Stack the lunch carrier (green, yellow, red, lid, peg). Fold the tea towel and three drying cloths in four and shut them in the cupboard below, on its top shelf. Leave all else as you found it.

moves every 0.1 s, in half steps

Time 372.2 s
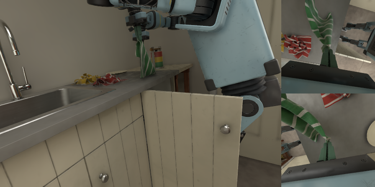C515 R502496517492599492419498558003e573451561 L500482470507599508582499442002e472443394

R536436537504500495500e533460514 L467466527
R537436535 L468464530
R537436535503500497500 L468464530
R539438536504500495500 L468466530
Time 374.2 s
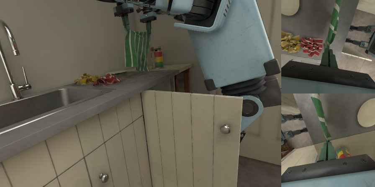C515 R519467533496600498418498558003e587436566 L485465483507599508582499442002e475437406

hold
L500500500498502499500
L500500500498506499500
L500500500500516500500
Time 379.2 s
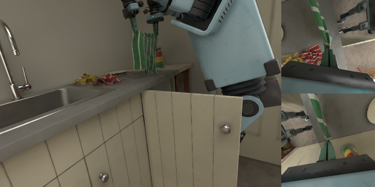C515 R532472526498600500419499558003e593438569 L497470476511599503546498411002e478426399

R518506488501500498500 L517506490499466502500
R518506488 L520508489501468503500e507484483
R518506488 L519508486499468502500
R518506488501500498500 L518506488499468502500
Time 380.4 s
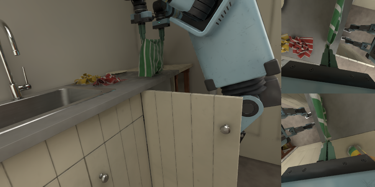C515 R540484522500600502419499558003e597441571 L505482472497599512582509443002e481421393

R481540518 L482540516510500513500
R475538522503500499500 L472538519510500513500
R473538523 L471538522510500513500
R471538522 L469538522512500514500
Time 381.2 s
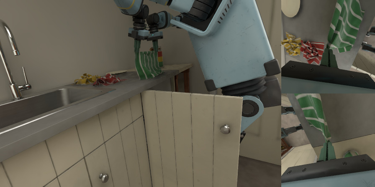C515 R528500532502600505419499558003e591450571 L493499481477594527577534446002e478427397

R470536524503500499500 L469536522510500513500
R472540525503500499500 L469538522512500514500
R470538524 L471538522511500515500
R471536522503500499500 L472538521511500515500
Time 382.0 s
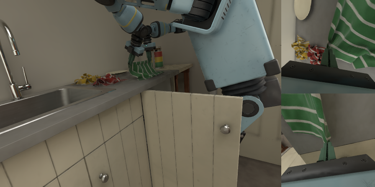C515 R515516542504600507419499558003e584458569 L481515491460583540569556453002e474437403

R476520520 L475520518
R480516517 L478514515501500503500
R483512514e488498493 L480512511e501504509
R487506510 L486506507
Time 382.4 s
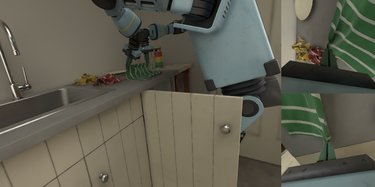C515 R511519545504600507419499558003e581459568 L476518494459582541568557453002e474440406

R493502506 L493502506
L497502501
hold
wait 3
R499500502
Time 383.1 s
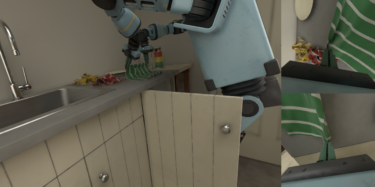C515 R510519545503600507419499558003e581459567 L476519494459582541568557453002e474440406

R498500504 L497500501
R498502506 L496502505
R493506512 L493506512
R488508519503500499500 L488508517
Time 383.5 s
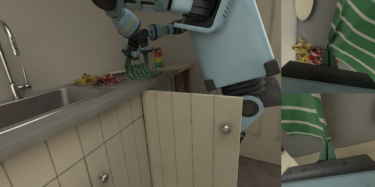C515 R509520547503600507419499558003e580460567 L475519496459582541568557453002e474441407

R486508522 L486508522
R486508522 L483508523
R486510522 L483510523
R487508521 L487512521
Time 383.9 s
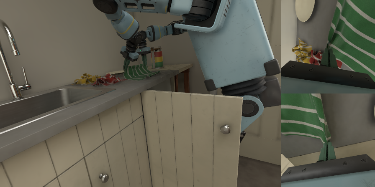C515 R506522551504600508419499558003e578461566 L471521501459582541568557453002e474443411

R491506516 L492516514499500497500
R494504508 L495520507
R499502502 L499524502497500497500
R503502497 L502524496496500494500
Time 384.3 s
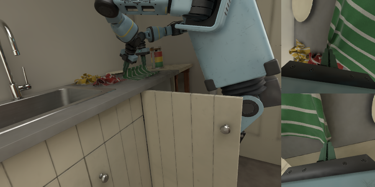C515 R505523553504600508419499558003e578462566 L470526503461583540569555453002e474446413

R506502496 L504522495493500491500e501504507
R509502493 L509520493490500487500e503502512
R510502491 L511518494488498486500e502502510
R509502493 L511516494490500487500e501504507
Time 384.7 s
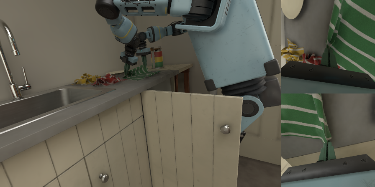C515 R506523552504600508419498558003e579462566 L472530502468589534573545450002e475447415

R507502494 L507510494492500492500
L504506495495500496500
hold
hold
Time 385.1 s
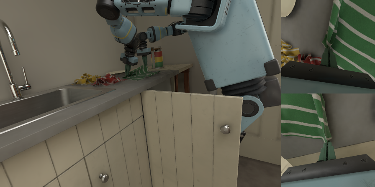C515 R507524551504600508419498558003e579462567 L473532501472591531575540448002e475448415

R501500498
hold
hold
L500500500499500497500
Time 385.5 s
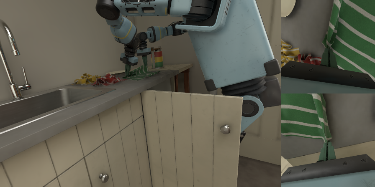C515 R507524551504600508419499558003e579462567 L473532501472591531575540448002e475448415

L503502499496500494500
L504506495490500487500
L508508492486500483500
L510508491483500480500
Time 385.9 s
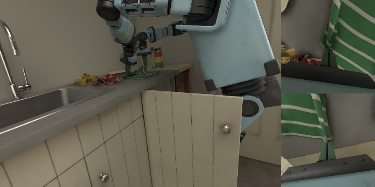C515 R507524551504600508419499558003e579462567 L474533500480595525578530446002e475449416

L510510491482500477500
L509510493484500476500
L507510494485500478500
L503510497486498483500
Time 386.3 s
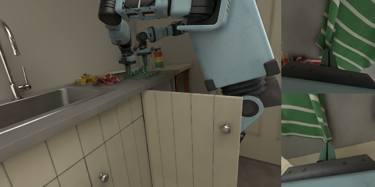C515 R507524551504600508419499558003e579462567 L476535498497599513582510443002e475453418

L503510499488498486500
L503506499493500491500
L501504498495500496500
hold
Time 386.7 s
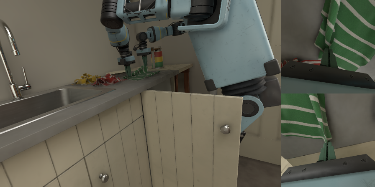C515 R507524551504600508419499558003e579462567 L477536498505600507582500443002e475456421

L499502497498500499500
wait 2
R499500502500500500500
hold
L500504500
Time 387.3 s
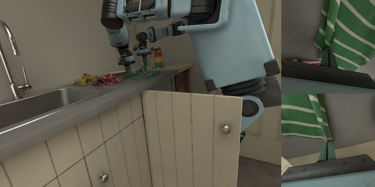C515 R507524551504600508419499558003e579462567 L477536498505600506582500443002e475456421

hold
hold
L498502499
L498504499
L497504501500500500510
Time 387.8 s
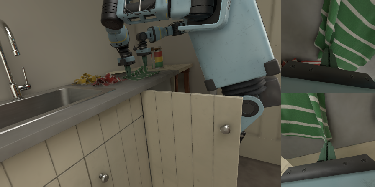C515 R507524551504600508419499558003e579462567 L477537498505600507582500443002e475457421

hold
L497502503500500500512
L496500505
L496500505500500500506
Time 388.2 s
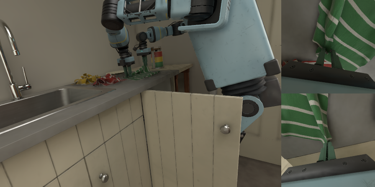C515 R507524551504600508419499558003e579462567 L476537499505600506582499443020e476457422

L496498505
L497498503500500500507
L497500503
L495500502502500501507
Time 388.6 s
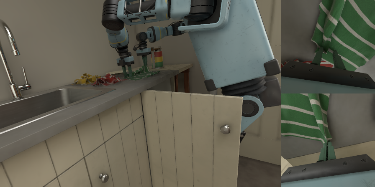C515 R507524551504600508419499558003e579462567 L475537499505600506582499443033e476458422

L494500504
L494500504500500500506
L497500503
L497498501
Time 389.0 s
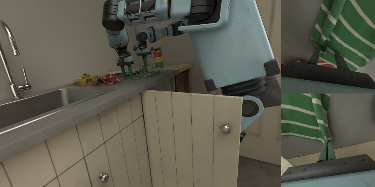C515 R507524551504600508419499558003e579462567 L474537500505600507582500443046e476458423

L499496502
hold
L500498500
hold
hold
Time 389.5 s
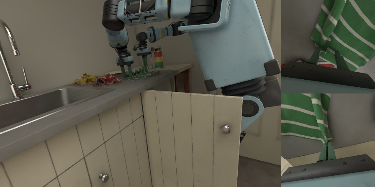C515 R507524551504600508419499558003e579462567 L474536500505600507582500443046e476458423

hold
L500498500
L500496500
L500490500
L499484502
